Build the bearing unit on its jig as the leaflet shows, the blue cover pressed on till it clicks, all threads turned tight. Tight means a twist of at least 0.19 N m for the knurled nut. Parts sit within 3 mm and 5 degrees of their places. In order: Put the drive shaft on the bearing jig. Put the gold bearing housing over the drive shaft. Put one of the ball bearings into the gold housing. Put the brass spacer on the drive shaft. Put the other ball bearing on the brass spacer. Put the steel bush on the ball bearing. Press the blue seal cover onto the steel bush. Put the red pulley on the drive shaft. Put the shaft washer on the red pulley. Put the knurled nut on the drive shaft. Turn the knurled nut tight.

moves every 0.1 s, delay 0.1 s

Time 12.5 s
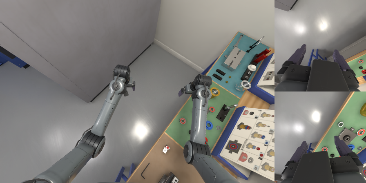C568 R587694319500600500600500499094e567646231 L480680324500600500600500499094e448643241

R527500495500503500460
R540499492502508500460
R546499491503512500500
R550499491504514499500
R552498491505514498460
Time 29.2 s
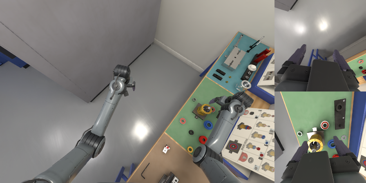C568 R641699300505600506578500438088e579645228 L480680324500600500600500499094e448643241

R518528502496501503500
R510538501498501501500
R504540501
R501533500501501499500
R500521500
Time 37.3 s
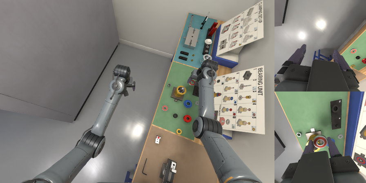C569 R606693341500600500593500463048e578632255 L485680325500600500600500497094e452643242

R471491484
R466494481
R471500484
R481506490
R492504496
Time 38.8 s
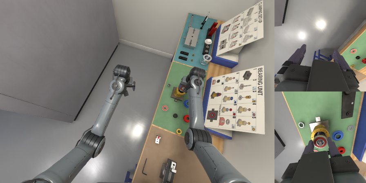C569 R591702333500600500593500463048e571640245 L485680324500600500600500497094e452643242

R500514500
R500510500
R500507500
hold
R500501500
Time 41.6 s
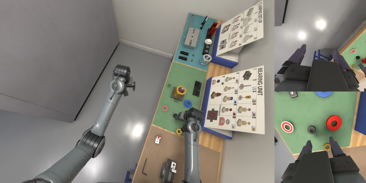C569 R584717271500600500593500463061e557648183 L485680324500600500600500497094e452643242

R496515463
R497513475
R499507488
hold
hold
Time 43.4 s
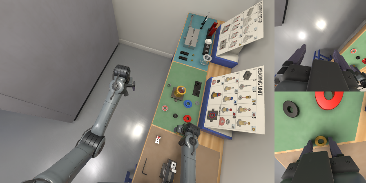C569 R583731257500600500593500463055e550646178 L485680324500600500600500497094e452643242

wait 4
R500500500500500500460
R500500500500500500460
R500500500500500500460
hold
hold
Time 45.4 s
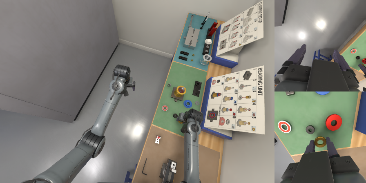C569 R585715280500600500593500463041e561650194 L485680324500600500600500497094e452643242

R505475544
R505475544
R505475544
R504476544
R504476545
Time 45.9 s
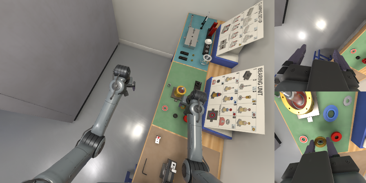C569 R588703302500600500593500463041e567650212 L485680324500600500600500497094e452643242

R504477545
R505479545
R505482546
R504489541
R503498530
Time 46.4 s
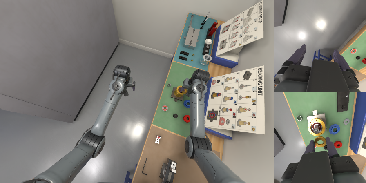C569 R590692327500600500593500463041e572644236 L485680325500600500600500497094e452643242

R501504516
hold
R500501501
hold
hold
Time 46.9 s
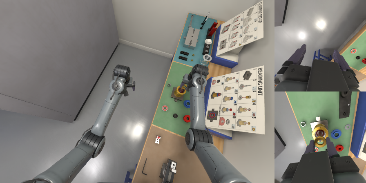C569 R591693333500600500593500463041e572640245 L485680324500600500600500497094e452643242

R500508500
R500516499
R500518499
R500517500
R500519500
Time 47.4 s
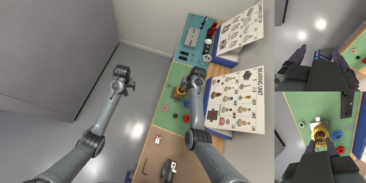C569 R591700333500600500593500463041e571640245 L485680324500600500600500497094e452643242

R500521500
R500516500
R500509500500500500500
hold
R500501500
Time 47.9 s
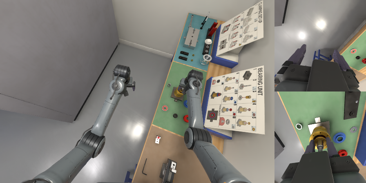C569 R591707333500600500593500463041e571640246 L485680325500600500600500497094e452643242

hold
hold
R500500500500500500523
hold
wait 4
R500500500
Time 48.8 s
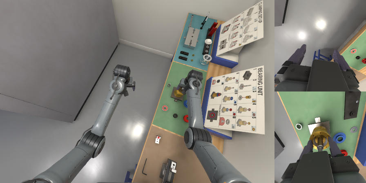C569 R591707333500600500593500463062e571640246 L485680324500600500600500497094e452643242

hold
R500498500
R497491497
R493485493
R483492483
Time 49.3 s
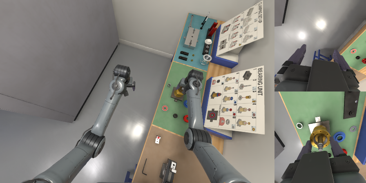C569 R589704332500600500593500463064e570641243 L485680325500600500600500497094e452643242

R474503473
R468513467
R468518467
R469520469
R469522469
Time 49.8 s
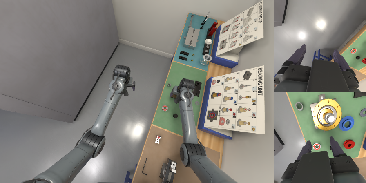C569 R575709317500600500593500463064e566647229 L485680325500600500600500497094e452643242

R470523470
R472524472
R479521478
R486517486
R493509494
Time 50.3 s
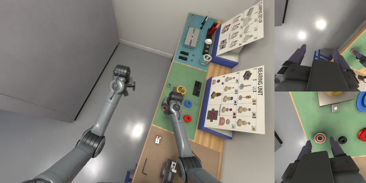C569 R561721303500600500593500463064e561650215 L485680324500600500600500497094e452643242

R498503498
hold
hold
R501508501
R502516502
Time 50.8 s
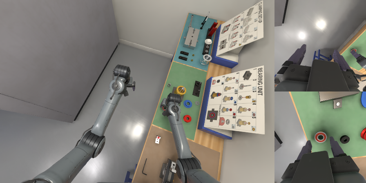C569 R560723302500600500593500463064e560650214 L485680324500600500600500497094e452643242

R502518501
R501516500
R501509500
R500502500
hold
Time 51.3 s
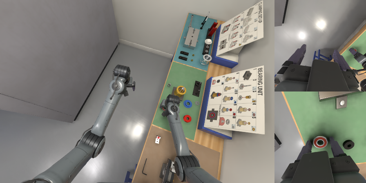C569 R560730302500600500593500463064e559650216 L485680324500600500600500497094e452643242

hold
R500500500500500500460
R500500500500500500460
R500500500500500500460
hold
R500500500500500500460
R500500500500500500490
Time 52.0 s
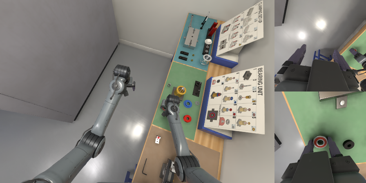C569 R560730302500600500593500463049e559650216 L485680324500600500600500497094e452643242

R500498500500500500490
R501487501500500500490
R502474502
R505462505
R509455509
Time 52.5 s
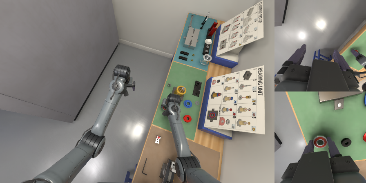C569 R561724303500600500593500463048e560650215 L485680324500600500600500497094e452643242

R515454515
R520457520
R524462525
R527467529
R530472531
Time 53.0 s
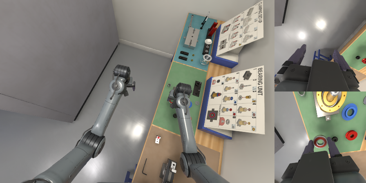C569 R571699313500600500593500463048e567648225 L485680324500600500600500497094e452643242

R532477533
R533482534
R532487533
R524498525
R514508515
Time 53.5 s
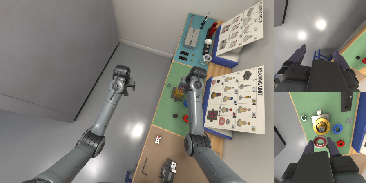C569 R587690329499600500593500463048e571642241 L485680325500600500600500497094e452643242

R506508506
hold
R501500500
hold
hold
hold
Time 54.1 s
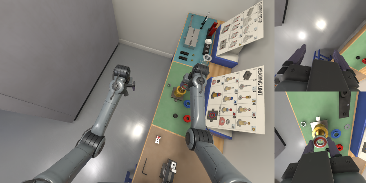C569 R591692333500600500593500463048e572640245 L485680324500600500600500497094e452643242

R499507500
R499514499
R499515499
R500514500
R500515500
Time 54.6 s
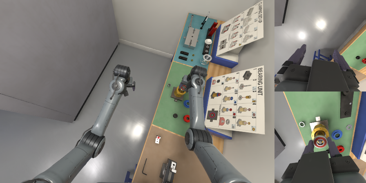C569 R591697333500600500593500463048e572640245 L485680324500600500600500497094e452643242

R500517500
R500517500
R500514500
R500510500
R500507500
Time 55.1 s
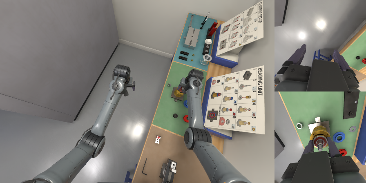C569 R591706333500600500593500463048e571640246 L485680325500600500600500497094e452643242

hold
R500501500
hold
R500500500
R500500500500500500513
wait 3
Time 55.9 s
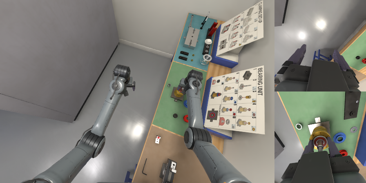C569 R591707333500600500593500463051e571640246 L485680324500600500600500497094e452643242

hold
hold
R500499500
R501494503503497499500
R503488507506494498500
R507485514511491497500
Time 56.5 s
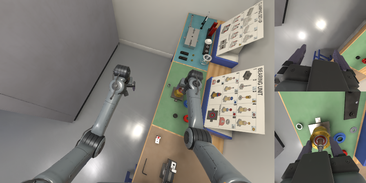C569 R591706334500600502594500465061e571640245 L485680325500600500600500497094e452643242

R509486520514489496500
R508488519510490497500
R506491514504493499500
R504495508
R501498503500499500500
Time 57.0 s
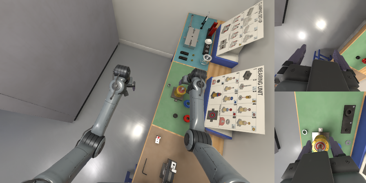C569 R595699343503598519598500482061e571640245 L485680325500600500600500497094e452643242

hold
hold
B500501501
B503506510
B506514525
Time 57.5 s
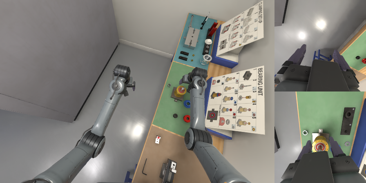C569 R595699343503598519598500482061e571640245 L485680324500600500600500497094e452643242

B507519533
B506517528
B503508513
hold
hold
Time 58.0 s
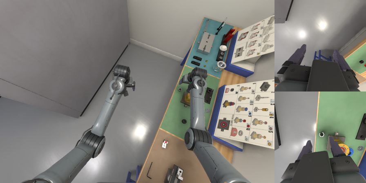C569 R593697348503598519598500483061e570638250 L483678329500600500600500498094e451641247

hold
hold
hold
hold
hold
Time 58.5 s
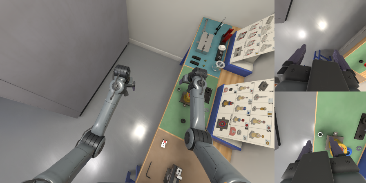C569 R592697349503598519599500483061e570638250 L483678329500600500600500498094e451641247

R500501500
R500509500500496500500
R499518500500492500500
R499523500500489500500
R499525501500487500500
R499526501501486500500
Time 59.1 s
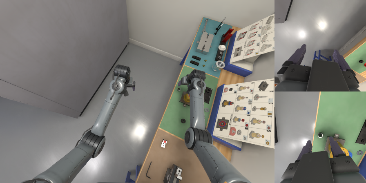C569 R592705349501598519600500496061e570637252 L483678329500600500600500498094e451641247

R499526500501486500500
R499523499500489500500
R499518500500493500500
R499510501
hold
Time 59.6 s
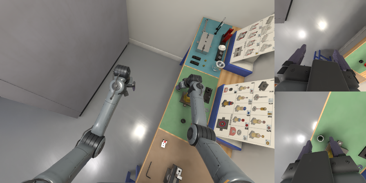C569 R592717349497598519599500515061e573635255 L483678329500600500600500498094e451641247

hold
hold
R500510500500500500480
R500521500
R500523500
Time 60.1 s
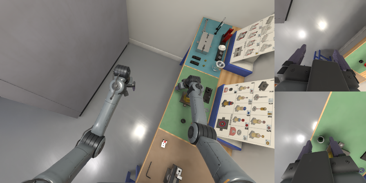C569 R591721349497598519599500516061e573634256 L483678329500600500600500498094e451641247

R500519500
R501511500
hold
hold
hold
hold
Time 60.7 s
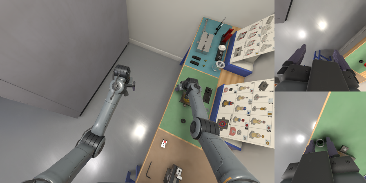C569 R592727349497598519599500516041e575631261 L483678329500600500600500498094e451641247

hold
R500500500500500500460
R500500500500500500460
R500500500500500500460
hold
R500500500500500500468
hold
R500493500
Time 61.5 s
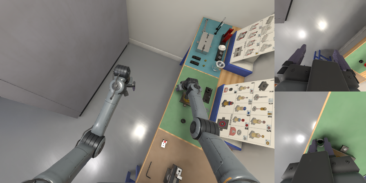C569 R592727349497598519599500516027e575631261 L483678329500600500600500498094e451641247

R500482500
R501469499
R502459498
R503453495
R505452492
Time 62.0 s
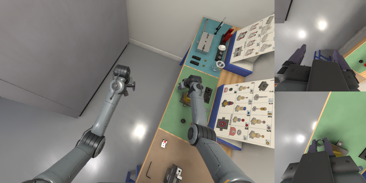C569 R592712348497598519599500516027e572637251 L483678329500600500600500498094e451641247

R510455486
R515459480
R519467473
R523477467
R523488468
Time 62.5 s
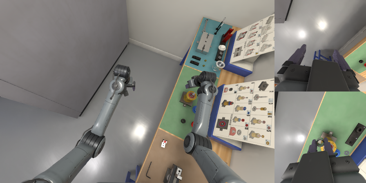C569 R598691339497598519599500516027e569641244 L483678329500600500600500498094e451641247

R518498475
R511502485
R504502494
hold
hold
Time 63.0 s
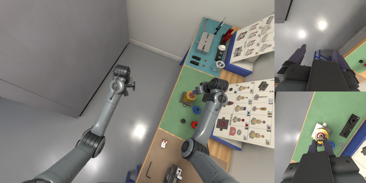C569 R606689328497598519599500516027e567644238 L483678329500600500600500498094e451641247

hold
R500507500
R500513500
R500515500
R500514500
